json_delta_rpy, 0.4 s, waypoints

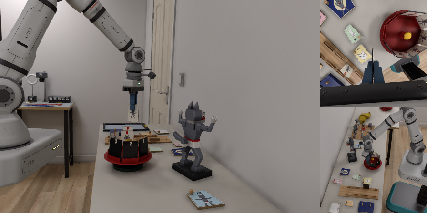R 436 274 213, 0 0 -100, -32 -95 0, 2. Camera 579 -691 351, -3 99 -13, 100 3 5

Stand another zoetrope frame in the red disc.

{"arm": {"position": {"x": 41.5, "y": -64.5, "z": -26.1}, "rotation": {"roll": -0.5, "pitch": -0.2, "yaw": -10.4}, "grip": 0.00}}
